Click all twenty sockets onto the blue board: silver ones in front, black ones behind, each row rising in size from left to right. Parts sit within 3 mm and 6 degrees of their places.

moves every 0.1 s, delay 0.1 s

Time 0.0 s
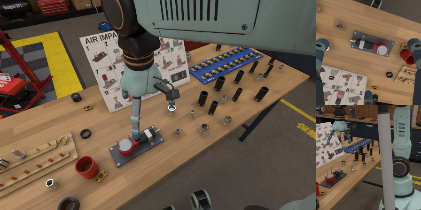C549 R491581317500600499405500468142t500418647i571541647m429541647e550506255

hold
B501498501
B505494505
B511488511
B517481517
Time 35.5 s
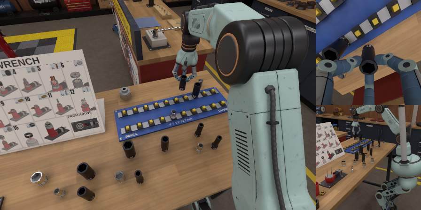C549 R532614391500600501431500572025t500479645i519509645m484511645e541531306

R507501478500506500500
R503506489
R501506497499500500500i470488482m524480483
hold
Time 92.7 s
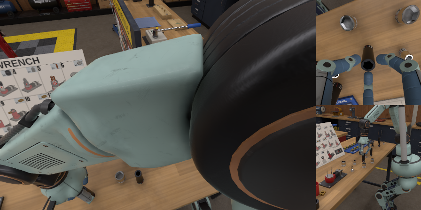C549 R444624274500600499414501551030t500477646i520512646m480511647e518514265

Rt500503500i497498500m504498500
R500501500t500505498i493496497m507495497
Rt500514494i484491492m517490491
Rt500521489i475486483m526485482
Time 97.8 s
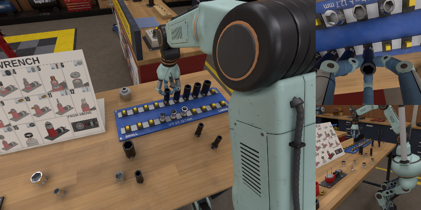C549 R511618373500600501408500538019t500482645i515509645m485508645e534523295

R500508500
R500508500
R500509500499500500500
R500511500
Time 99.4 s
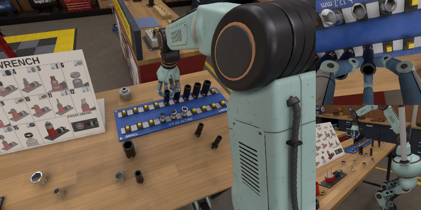C549 R511621373500600501407500538019t500483645i515509645m485508645e534524296

hold
hold
R500499500
Ri476484483
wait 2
Rt500515492i481488488m521489487
R500497500499500500500t500505498i493496497m507496497
R500489500t500499500i501500500m499500500
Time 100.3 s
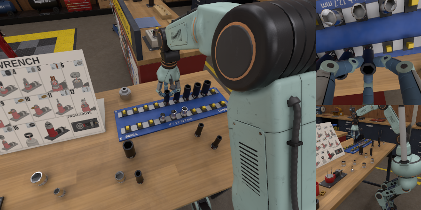C549 R511620373500600501407500538019t500482645i515509645m485508646e534524296

R499480497t500497500i503501500m498502500
R493476484t500496499i504503499m496502499
R486480469t500486500i512508500m487508500
R480488460500501500500t500487501i512507501
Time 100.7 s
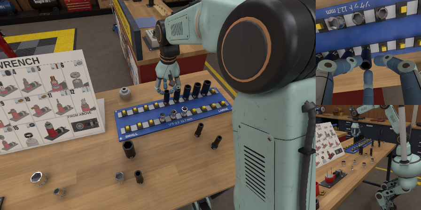C549 R508613369500600500407500538027t500478645i518511645m482510645e535521292

R478497455499502500500
R478501453499503500500t500496501
R477502453499503500500i502501501
R477503452499503500500
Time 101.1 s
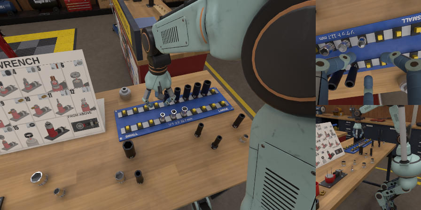C549 R499611349500600501409500541051t500466646i529517646m471517646e536514279

R477504453499503501500
R477503453499502501500
R477503453499502501500
R477503452499503500500
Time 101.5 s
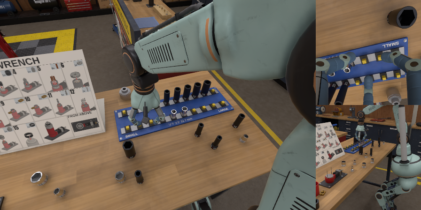C549 R489612329500600500410500544053t500466647i529517647m470517646e538510270

R477503453499503500500
R477503453499502501500
R478503453499502501500
R477503453499503501500
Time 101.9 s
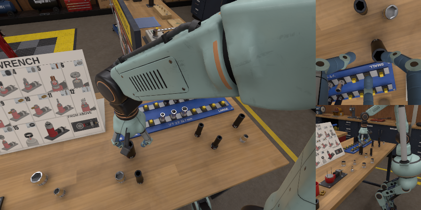C549 R479614308500600501412500548053t500466647i529517647m470517646e541508264

R477503453499503500500
R476503452498503500500
R476504452
R476504452499502501500
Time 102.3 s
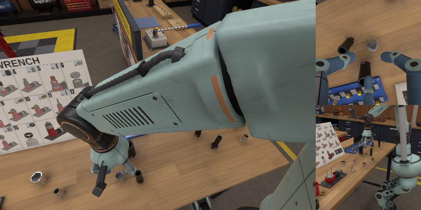C549 R469615288501600500414500552053t500466647i529517647m470517646e540508262

R477504453499503501500
R477507454
R477511455
R480518462
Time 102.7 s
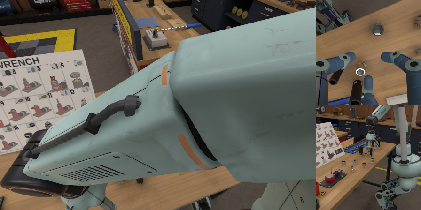C549 R459617267500600501416500554053t500466647i529517647m470517646e535509262

R486523472
R492523485
R497518495
R499510499
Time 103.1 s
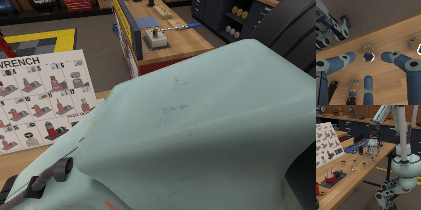C549 R455626257500600500416500554053t500466647i529517647m470517646e525511261

R500504500
hold
hold
R500507500500505500500t500506500i495497500m504497501
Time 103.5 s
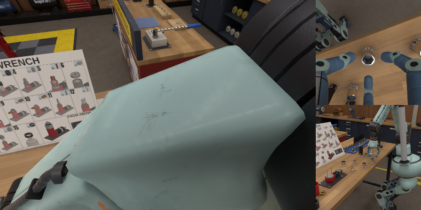C549 R454628257500600500416500554053t500466647i529517647m470517646e523512261

R500515500500509500500t500512500i489494500m510494501
R500517500500508500500t500512500i489494500m510494500
R500515500500505500500t500510500i491494500m511494500
R500510500t500506498i492495497m509495497
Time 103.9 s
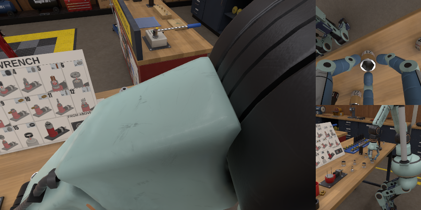C549 R455634257500600500422500562032t500477647i520512647m479512647e520513261

R500504500t500503500i497498500m504498500
R500501500t500506497i492496496m507496496
Rt500511495i486492493m512493493
Rt500515493i481489489m517490490
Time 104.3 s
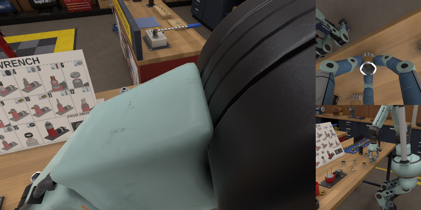C549 R454636257500600500422500563023t500480646i517510646m483510646e518513261

Rt500513494i483489490
Rt500514493i482489489m517490490
hold
hold
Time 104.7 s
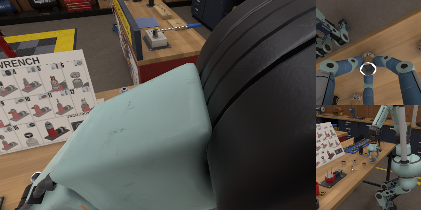C549 R454636257500600500422500563021t500481645i516509646m484509645e518513261

R500490500t500520490i476485483m524486484
R501478501t500521489i474484482m526485483
R503464503i474483481m526485482
R507455508500499500500t500521488
